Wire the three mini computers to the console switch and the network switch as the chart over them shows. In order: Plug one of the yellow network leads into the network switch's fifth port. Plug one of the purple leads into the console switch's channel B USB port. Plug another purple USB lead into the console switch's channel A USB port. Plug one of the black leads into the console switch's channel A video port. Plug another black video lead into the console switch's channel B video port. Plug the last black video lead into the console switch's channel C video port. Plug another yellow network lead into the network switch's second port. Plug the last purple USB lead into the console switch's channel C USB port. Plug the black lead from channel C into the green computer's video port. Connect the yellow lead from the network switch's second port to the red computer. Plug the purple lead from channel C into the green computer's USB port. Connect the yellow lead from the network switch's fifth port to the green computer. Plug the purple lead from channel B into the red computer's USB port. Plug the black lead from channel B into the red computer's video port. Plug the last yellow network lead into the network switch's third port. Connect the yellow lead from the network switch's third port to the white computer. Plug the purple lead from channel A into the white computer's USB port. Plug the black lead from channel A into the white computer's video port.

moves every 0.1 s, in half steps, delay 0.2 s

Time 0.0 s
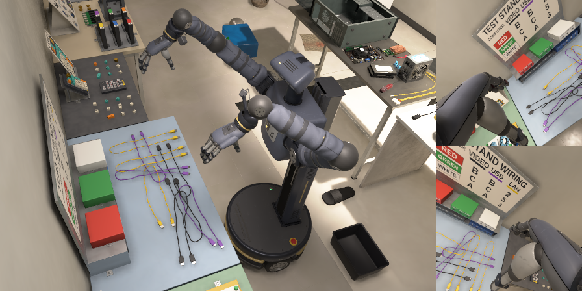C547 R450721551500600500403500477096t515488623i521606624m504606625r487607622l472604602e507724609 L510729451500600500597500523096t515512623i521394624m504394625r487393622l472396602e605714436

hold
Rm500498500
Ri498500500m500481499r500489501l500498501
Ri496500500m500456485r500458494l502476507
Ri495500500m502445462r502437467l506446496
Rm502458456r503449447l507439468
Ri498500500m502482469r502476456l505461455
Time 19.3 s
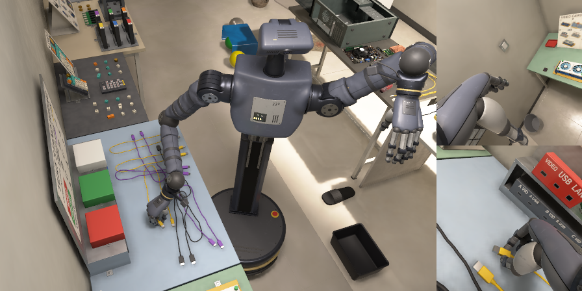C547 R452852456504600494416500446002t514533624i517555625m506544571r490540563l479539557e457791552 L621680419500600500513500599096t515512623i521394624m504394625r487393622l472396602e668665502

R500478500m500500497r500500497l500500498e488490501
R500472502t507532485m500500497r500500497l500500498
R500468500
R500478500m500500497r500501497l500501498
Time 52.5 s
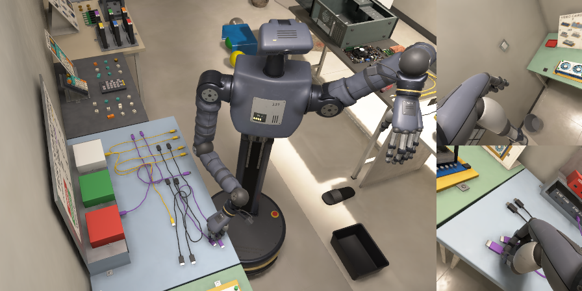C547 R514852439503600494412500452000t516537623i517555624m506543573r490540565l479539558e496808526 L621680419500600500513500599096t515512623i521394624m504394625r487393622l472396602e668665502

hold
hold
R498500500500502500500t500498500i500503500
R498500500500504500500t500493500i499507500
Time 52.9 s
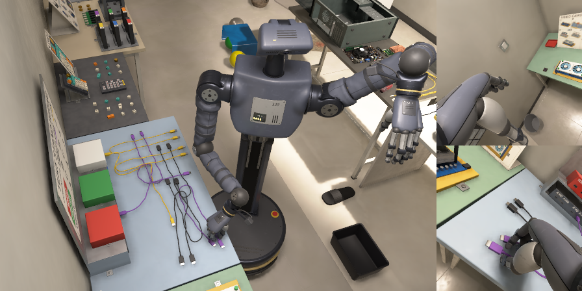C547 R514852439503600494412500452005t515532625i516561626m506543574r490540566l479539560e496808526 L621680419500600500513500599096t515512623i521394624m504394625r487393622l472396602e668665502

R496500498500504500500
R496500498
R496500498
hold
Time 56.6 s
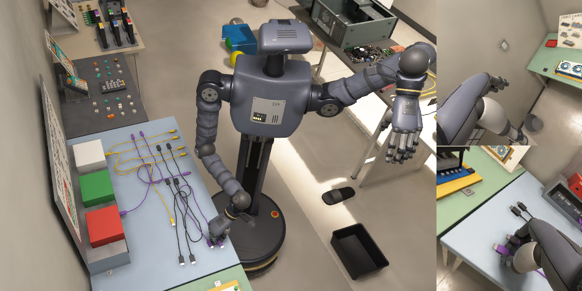C547 R516852435503600493412499452001t515535624i516560626m507543572r490540563l479539557e498808523 L621680419500600500513500599096t515512623i521394624m504394625r487393622l472396602e668665502

R500476500m500500497r500500497l500500498
R500470500
R500470500m500500497r500501497l500500498
R500480500
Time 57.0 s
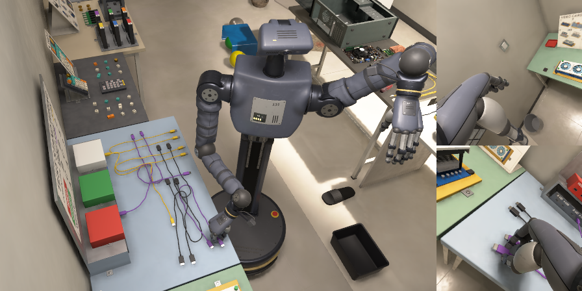C547 R516848436503600493412500452001t515536624i516560626m507544568r490540560l479540554e499808523 L621680419500600500513500599096t515512623i521394624m504394625r487393622l472396602e668665502

Rt505532484m500500497l500501498
Rm500500497r499501498
hold
hold
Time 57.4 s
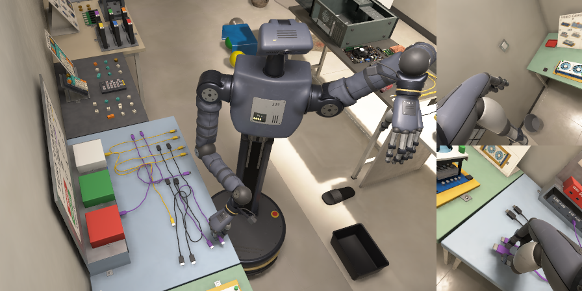C547 R516845436503600493412500452001t515536624i516560626m507544565r490541558l479540553e499808522 L621680419500600500513500599096t515512623i521394624m504394625r487393622l472396602e668665502

R496484500500504500500t504531485i506467483m500501499r500502499l500501499e494498494
R486468503498508500500t504529487i506469485
R466470507496520498500t504528488i505470486
R444482512494532496500t504527489i505471487
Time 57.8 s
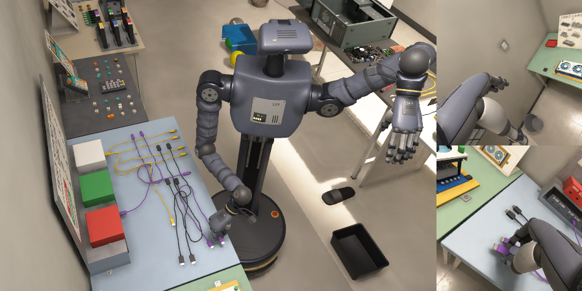C547 R515842436503600493411500454001t515536624i516560626m507544563r490542556l478541551e498807522 L621680419500600500513500599096t515512623i521394624m504394625r487393622l472396602e668665502

R427490517492544496500t504526489i505472487
R415492520492552498500t504526489
R409494520490556500500i505473488e496502508
R409496518488558501500t504525490e496500504
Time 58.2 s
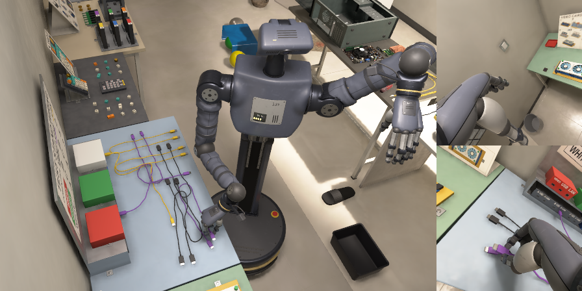C547 R505839438504599488403500474002t515535624i516560626m507545563r490543556l478542551e498808524 L621680419500600500513500599096t515512623i521394624m504394625r487393622l472396602e668665502

R407498520490558500500e500500502
R407500520490556502500e502500496
R407502520490558504500e500500490
R409502520490558504500t503525490i505474489e499498482
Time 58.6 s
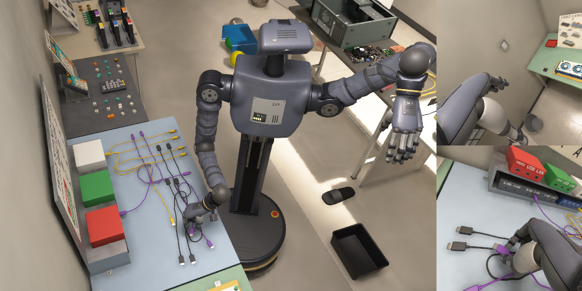C547 R484838442497598480401501517002t516535624i515560626m507545563r490543556l478542551e498808526 L621680419500600500513500599096t515512623i521394624m504394625r487393622l472396602e668665502

R409502520490558506500e497498476
R409504518492556508500
R416506512494554506500
R428508505494550506500
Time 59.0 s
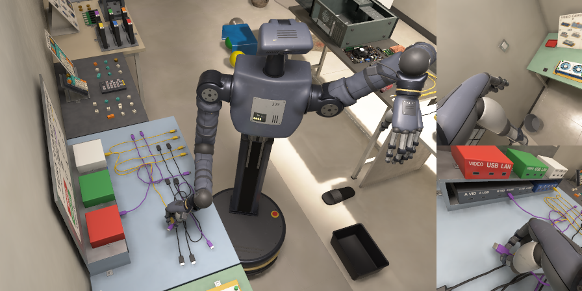C547 R464838446484596476417501557002t516535624i515560626m507545563r490543556l478542551e497807522 L621680419500600500513500599096t515512623i521394624m504394625r487393622l472396602e668665502

R446510498496542504500
R460510496498534502500
R474508493500526502500
R484506493500518502500
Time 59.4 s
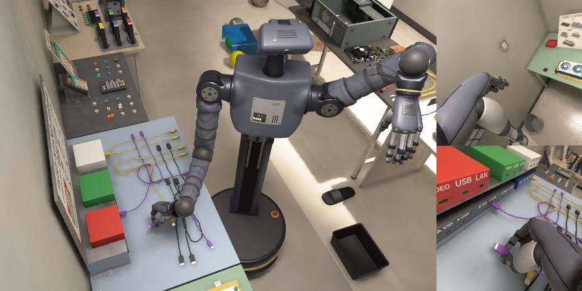C547 R448840448473594481444501583002t516535624i515560626m507545563r490543556l478542551e496806513 L621680419500600500513500599096t515512623i521394624m504394625r487393622l472396602e668665502

R492502496500508500500
hold
hold
R482504491502504502500
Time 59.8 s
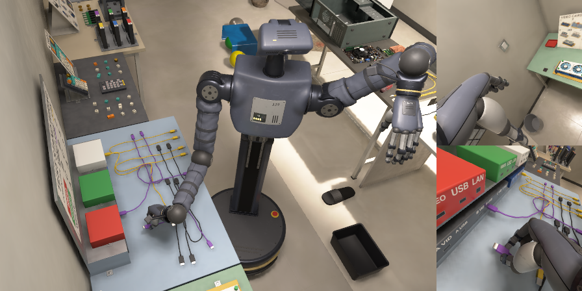C547 R443842447470594485456500590002t516535624i515560626m507545563r490543556l478542551e495804507 L621680419500600500513500599096t515512623i521394624m504394625r487393622l472396602e668665502

R463508482506508504500
R451510474508510504500
R449510472508510504500
R453506476506508502500
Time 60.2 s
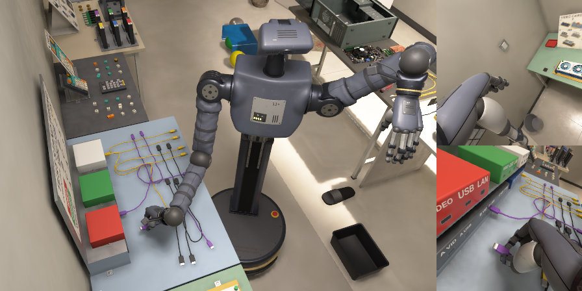C547 R438843445467594489459497591002t516535624i515560626m507545563r490543556l478542551e491801500 L621680419500600500513500599096t515512623i521394624m504394625r487393622l472396602e668665502

R461504484
R474502489500502502500
R482502493
hold
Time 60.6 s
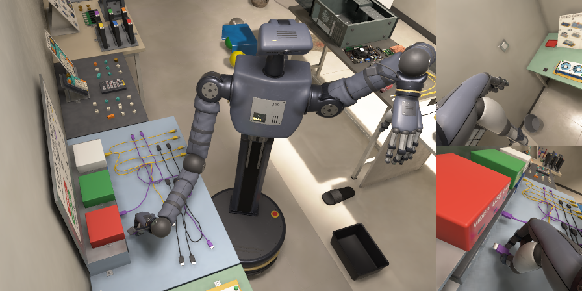C547 R429844441466594494464493593002t516535624i515560626m507545563r490543556l478542551e487797493 L621680419500600500513500599096t515512623i521394624m504394625r487393622l472396602e668665502

hold
hold
Rt502525490i505474488
hold
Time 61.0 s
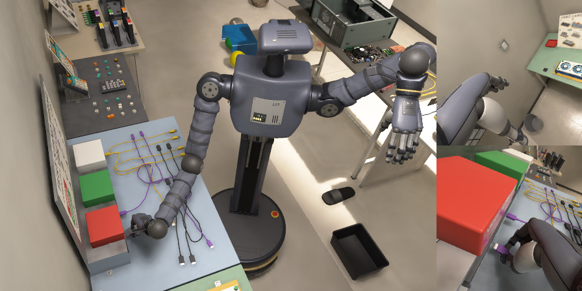C547 R427845440465594494464493593002t516535624i515560626m507545563r490543556l478542551e485796492 L621680419500600500513500599096t515512623i521394624m504394625r487393622l472396602e668665502

hold
R498498498
R494498498
R494500498
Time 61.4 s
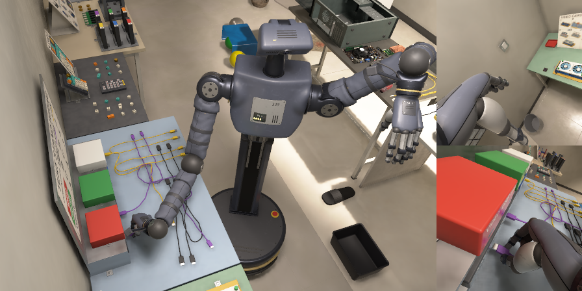C547 R427844440465594494464493593002t515535624i516559626m507545563r490543556l478542551e485796491 L621680419500600500513500599096t515512623i521394624m504394625r487393622l472396602e668665502

R494500498
R494500498
R494500498
R492500496
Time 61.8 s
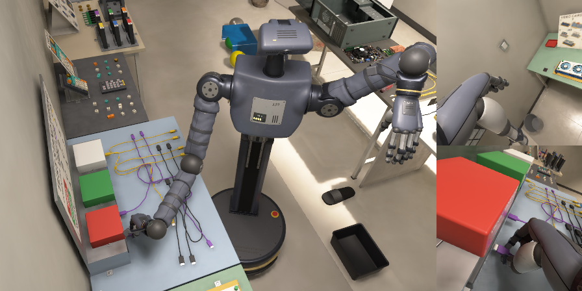C547 R426844439465594494464493593002t514535624i516560626m507545563r490543556l478542551e485796491 L621680419500600500513500599096t515512623i521394624m504394625r487393622l472396602e668665502

R492498496
hold
R494498496
Rt507524490
